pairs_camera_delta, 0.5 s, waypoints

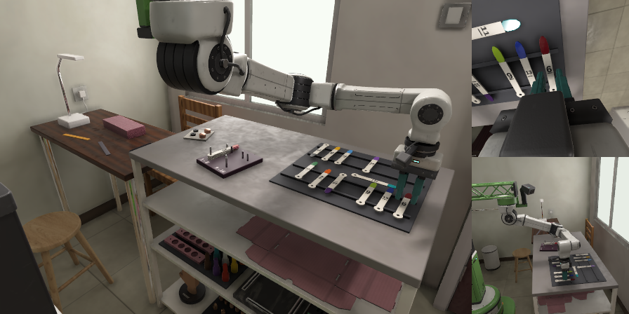R 430 97 760, 1 90 44, 78 27 -57, 24. Base. Camera 1321, -1 -90 -44

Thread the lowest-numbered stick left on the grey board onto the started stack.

position x=-2 y=+18 z=+9 rotation rx=+0.0 ry=+0.0 rz=-0.1 | base forward=+0 left=+0 turn_left=+0.0
